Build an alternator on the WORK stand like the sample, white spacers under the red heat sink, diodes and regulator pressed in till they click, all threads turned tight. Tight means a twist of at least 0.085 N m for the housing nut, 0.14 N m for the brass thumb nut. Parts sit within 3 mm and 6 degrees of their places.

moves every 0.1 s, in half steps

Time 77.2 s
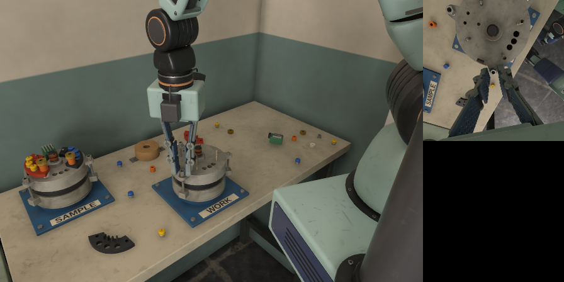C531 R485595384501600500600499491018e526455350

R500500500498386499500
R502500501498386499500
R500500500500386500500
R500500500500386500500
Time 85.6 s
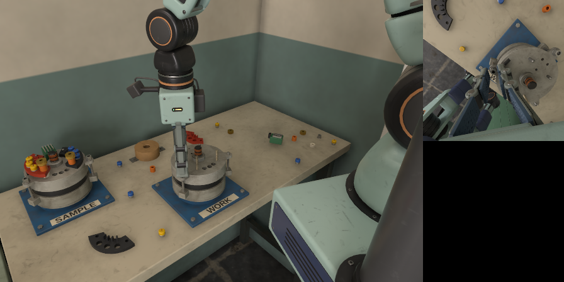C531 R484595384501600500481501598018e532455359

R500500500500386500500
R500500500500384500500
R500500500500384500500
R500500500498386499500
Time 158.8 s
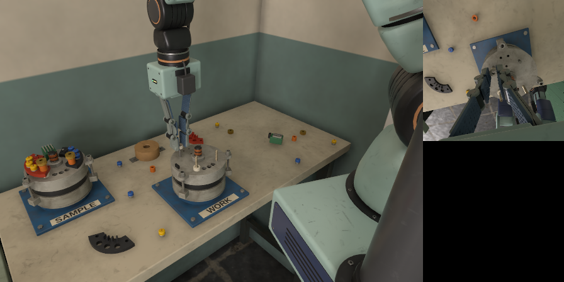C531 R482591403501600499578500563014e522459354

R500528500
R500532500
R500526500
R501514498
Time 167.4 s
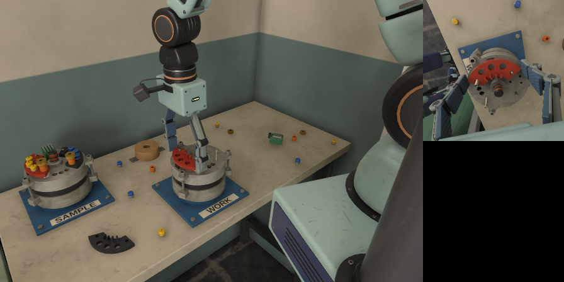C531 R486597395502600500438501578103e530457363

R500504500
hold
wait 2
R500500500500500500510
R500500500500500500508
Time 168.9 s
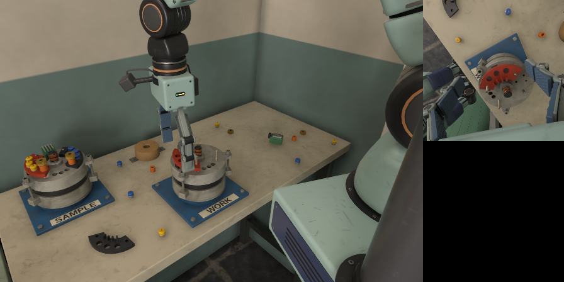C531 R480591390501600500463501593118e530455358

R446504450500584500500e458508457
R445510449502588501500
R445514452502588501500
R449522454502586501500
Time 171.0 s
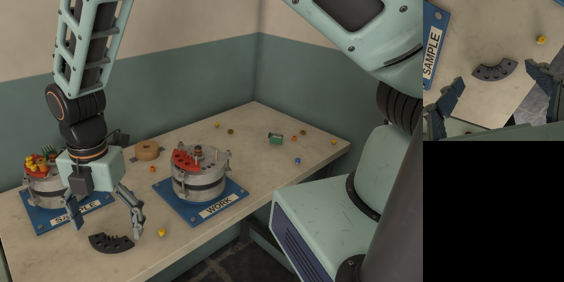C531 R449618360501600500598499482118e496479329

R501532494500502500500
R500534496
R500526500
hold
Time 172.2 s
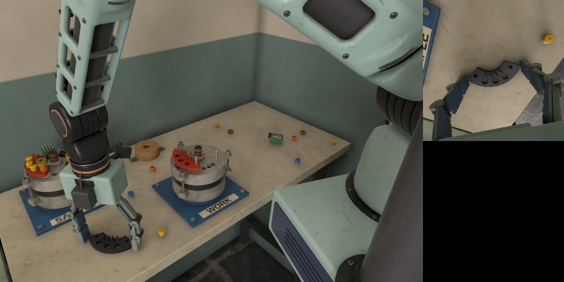C531 R449624359501600500598499481103e493483329

R500500500500500500490
hold
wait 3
R500488500
R502474504500496500500
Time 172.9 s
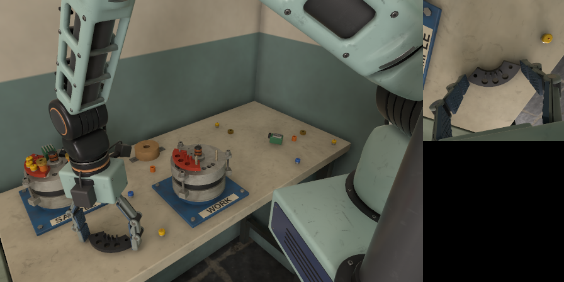C531 R449622359501600500598499482103e493482329

R515454514500476500500
R530438528500452500500
R542432538498434499500
R548432544499422497500
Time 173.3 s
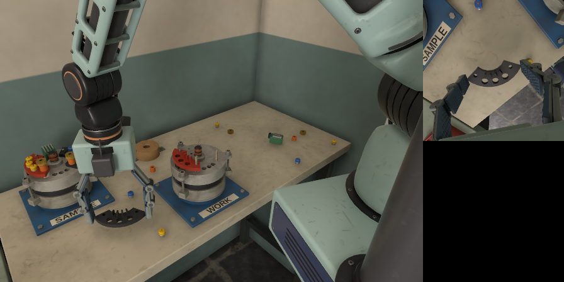C531 R456609366500600500598500520103e501472334

R551432546501416498500
R553430547500414500500
R555432548498414499500
R554438550499414497500e561460531
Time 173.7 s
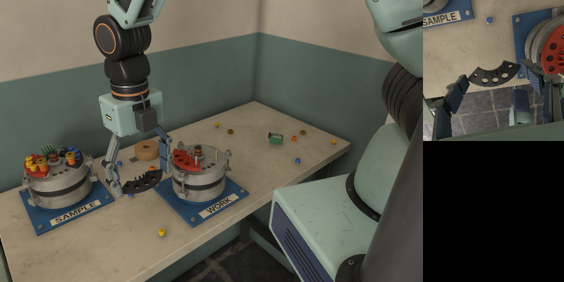C531 R467594376500600499566500575103e516460344

R559450556501414498500e557468529
R566466560501414498500
R569478564499414497500
R570484565499416497500
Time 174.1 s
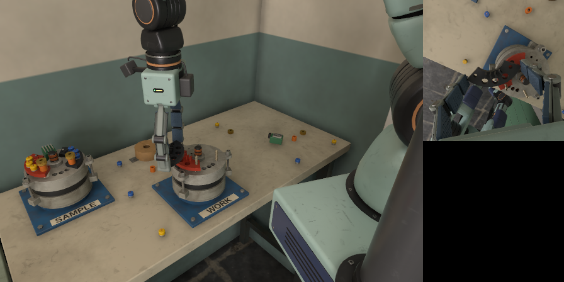C531 R481587389501600499507501600103e529454351

R570490565500416500500
R572496566500414500500
R567502563500418500500
R559508556501428498500
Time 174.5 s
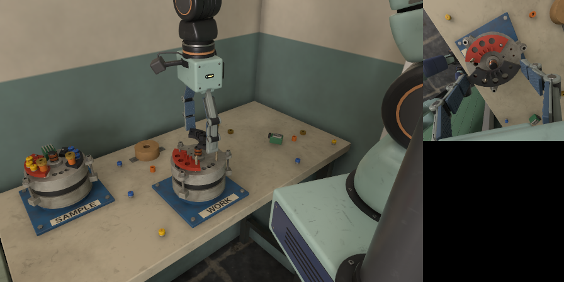C531 R495587403500600499449501586103e538452359

R540516534501456498500
R518520516501482498500
R502514504
R500504500500500500500
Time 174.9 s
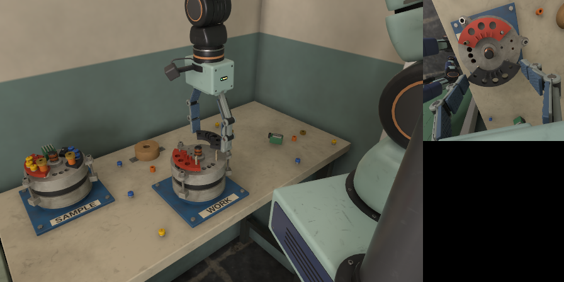C531 R499590407501600499437501578103e539454363

hold
hold
R498506499501500498500
R498512499502500497500
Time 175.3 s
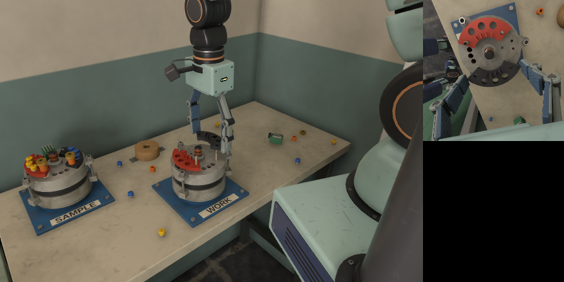C531 R499591407502600500437501578103e538454363

R500514500
R500510500
hold
R500502500
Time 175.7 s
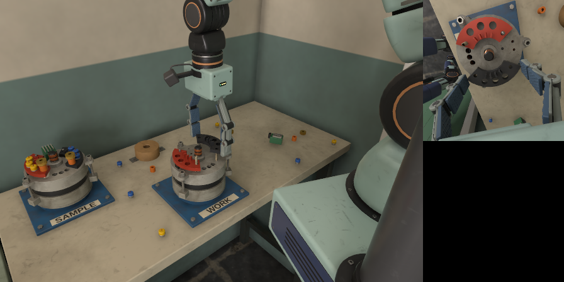C531 R499593407502600500437501578103e537455364

hold
hold
R500512500
R500526500
R500530500
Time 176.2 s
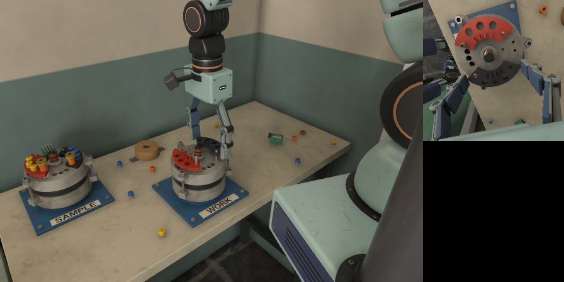C531 R499595407502600500437501578103e535456366

R500524500
R500514500
hold
hold
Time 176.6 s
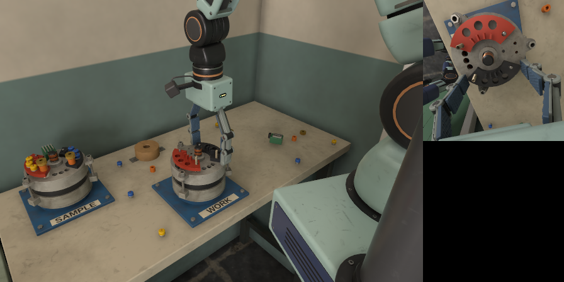C531 R499599407502600500437501578103e534457367

R500502500500500500510
R500502500501500498508
R500500500
R500498500500500500500
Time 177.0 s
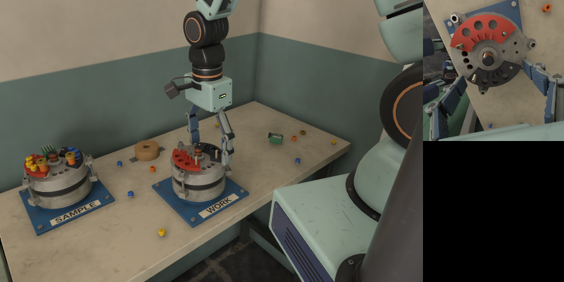C531 R499599406503600501437501578111e533457367

hold
R500500500
hold
hold
hold
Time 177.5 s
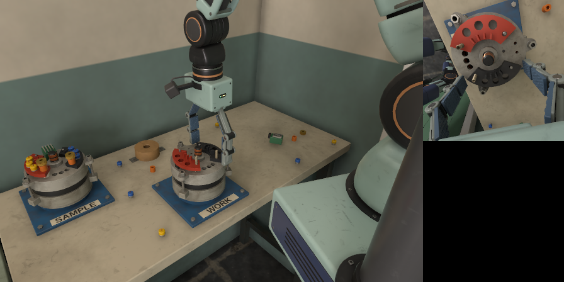C531 R499599406502600500437501578111e534457367

R500486500
R500470500
R500446500
R495434492500502500460
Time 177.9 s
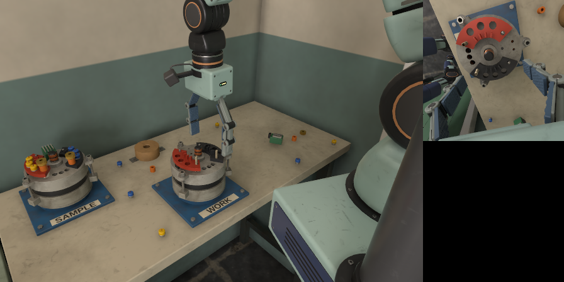C531 R499590407502600501438501578111e537455364

R474448463500510500460
R453476431500520500460
R441498414500526500460e479496458
R439510413499528502460e470502465
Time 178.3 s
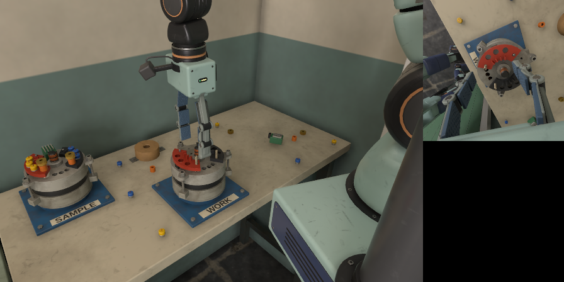C531 R489586392502600501450500587069e537451355

R439526413499528502460
R443542417499528502460
R449560426499528502462
R456574435499528502500
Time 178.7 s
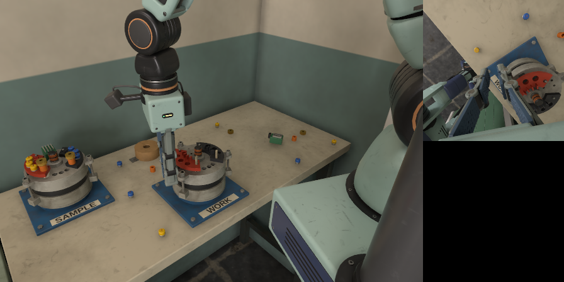C531 R478596375502600501469500595011e527455350

R461578445498526503500
R467572451498524503500
R476552466499518502500
R483532478499510502500
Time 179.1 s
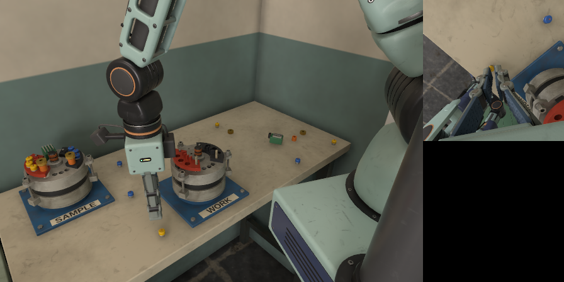C531 R471610365501600500485500599008e514463349

R492514490499504502500
hold
hold
R503506499
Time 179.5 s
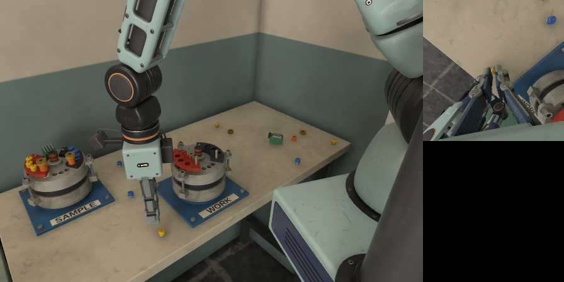C531 R471611364501600499485501599008e512464349

R506516499500502500500
R510530499
R511538497
R508532498
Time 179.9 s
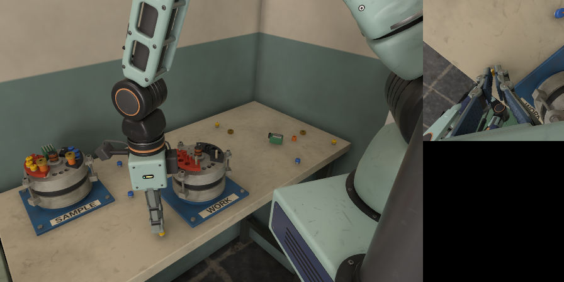C531 R473617364501600499486501599008e509467350

R503520499
hold
R500504500
R500504500500500500495
hold
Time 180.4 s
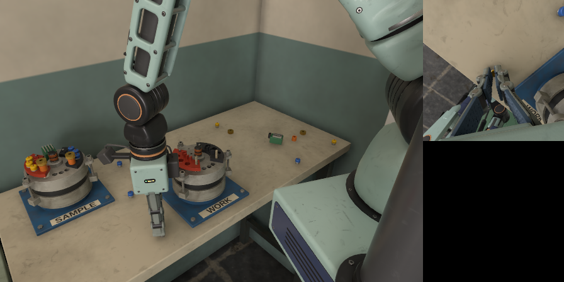C531 R473619364501600500486501599008e508468351

hold
hold
hold
hold
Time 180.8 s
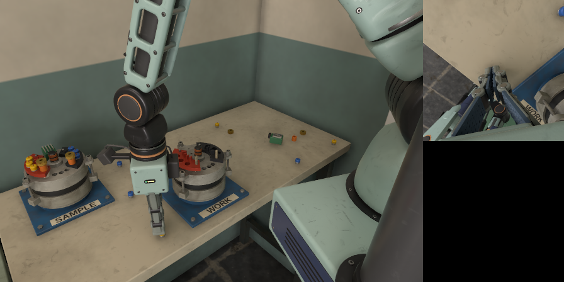C531 R473619364501600499486501599001e508468351

hold
hold
R499488502
R501470506500504500500
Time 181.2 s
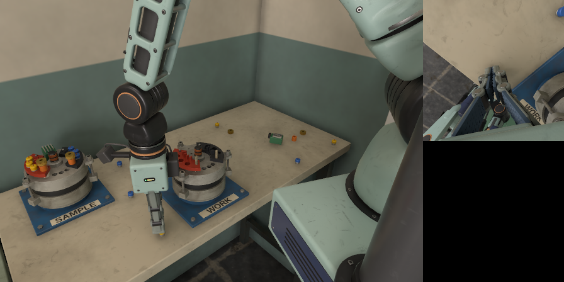C531 R473617364501600499487501599001e508468350

R509444520500518500500
R518426535500536500500e553456483
R524414548500548500500e561454481
R529410556500556500500e562456484
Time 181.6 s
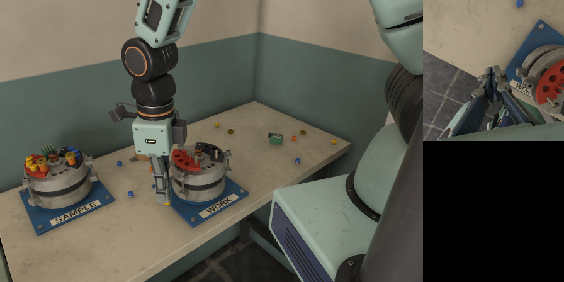C531 R477601373500600500515500599001e519459348

R532412562498560499500
R533420565499558497500
R534440571501554498500
R535466569501546498500
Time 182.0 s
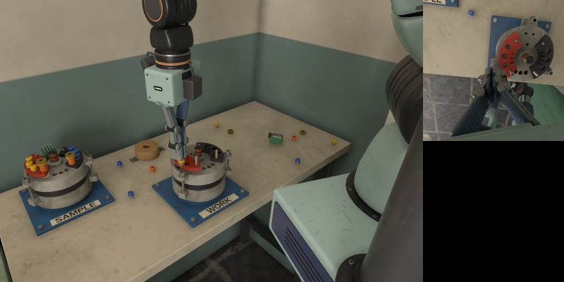C531 R484585387500600499554500584001e531452346

R522498544501528498500
R508520517
R501520503
R500508500
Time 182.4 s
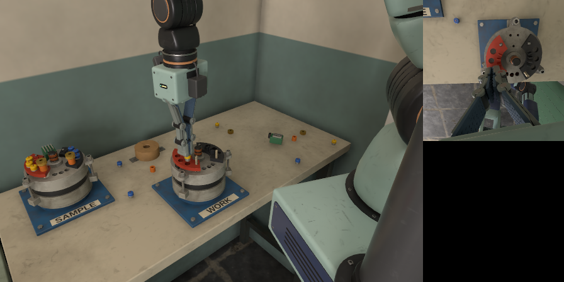C531 R486588391501600500561500579001e529453349

hold
hold
R498506499
R498512499500502500500
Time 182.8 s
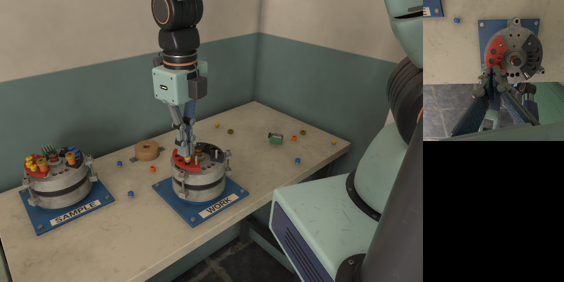C531 R486589391501600500561500579001e529453349

R498516499
R500516500
R500518500
R500524500
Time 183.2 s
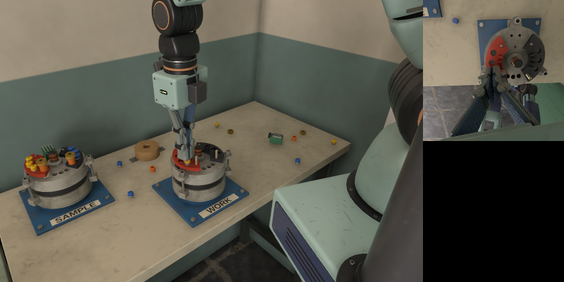C531 R486591391501600500561500579001e527454350

R500530500
R500532500
R500530500
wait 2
R500516500
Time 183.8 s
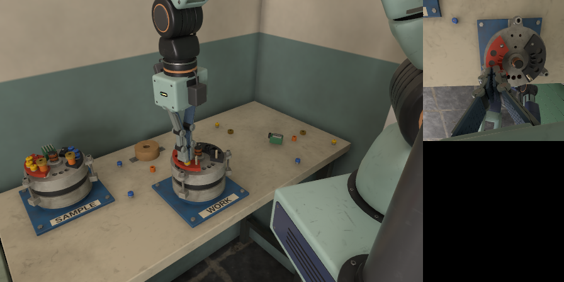C531 R486591391501600500561500579001e526455350

R500502500500500500510
R500500500500500500506
hold
hold
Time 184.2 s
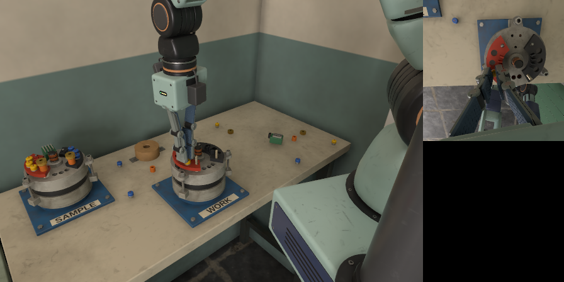C531 R486591391501600500561500579011e527455350

hold
hold
R500486500
R501472506
R507468535
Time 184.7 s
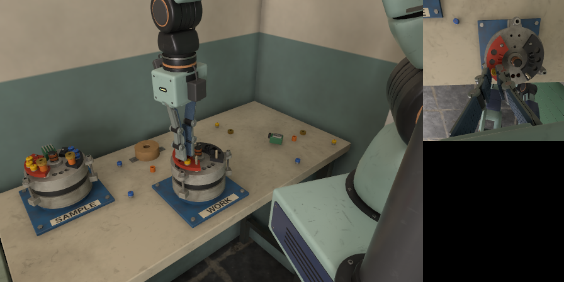C531 R486588391501600500561500579012e529453349

R513478567500502500497
R517498593500504500500
R519518609500506500500e472530556
R522530613e469540565
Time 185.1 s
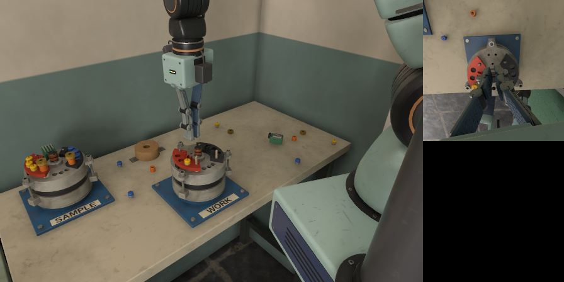C531 R489587410501600499563500577008e527457357

R522534613500504500500e473544570
R523534611500506500500e479546572
R520534611502506501500e485550573
R520534611502504501500e490554574
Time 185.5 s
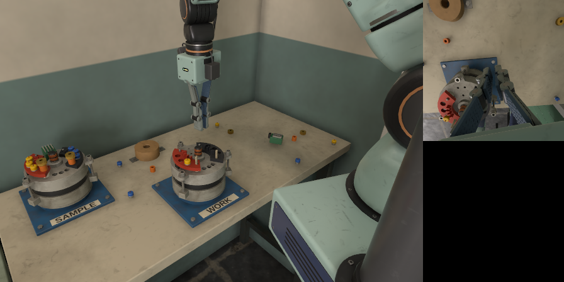C531 R494595434501600498566501575008e522467374

R522534613502504501500
R522534613502504501500
R521534610502506501500
R518534610
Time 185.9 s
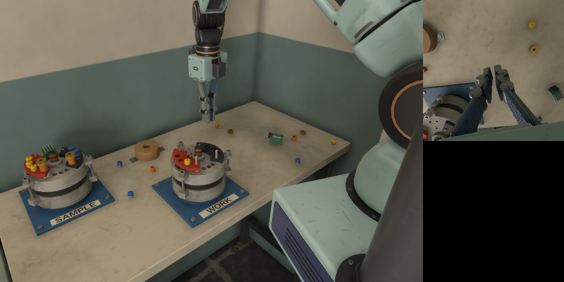C531 R498602458500600498569501573008e521482390

R519534609503504499500
R521534607503506499500
R519532599
R513524574503502502500
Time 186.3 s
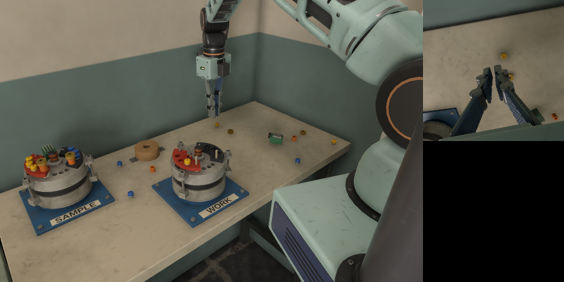C531 R502610481501600498571501570008e525501405

R506514546503502502500
R501504522
hold
hold
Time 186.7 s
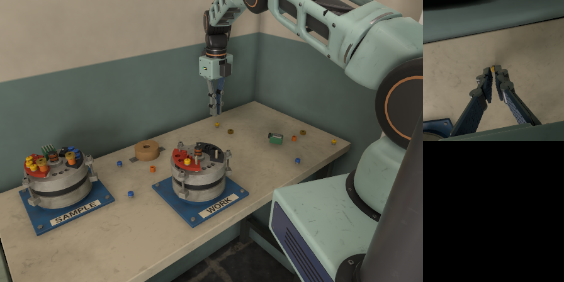C531 R503612487500600499572501570008e527508409

R500498500
R500500500
R500508500
R501518498
